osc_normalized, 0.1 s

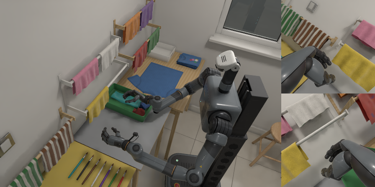R 627 -122 185, 87 45 -22, 49 -85 20, 30, tips 17 24 124, 26 70 125, 6 70 125, -15 70 121. L 682 177 200, 49 -85 -19, -87 -46 -18, 30, tips 17 -24 124, 26 -70 125, 6 -70 124, -15 -70 121. Base. Camera 465 1039 1346, 4 -73 -68, -99 -12 7

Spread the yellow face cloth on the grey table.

[0.016, 0.064, 0.025, 0.084, -0.038, -0.038, 0.39, 0.000, 0.000, 0.000, 0.000, 0.000, 0.000, 0.000, 0.000, 0.000, 0.000, 0.000, 0.000, 0.076, 0.067, 0.010, -0.073, 0.001, 0.020, 0.38, 0.000, 0.000, 0.000, 0.000, 0.000, 0.000, 0.000, 0.000, 0.000, 0.000, 0.000, 0.000, 0.000, 0.000, 0.000]
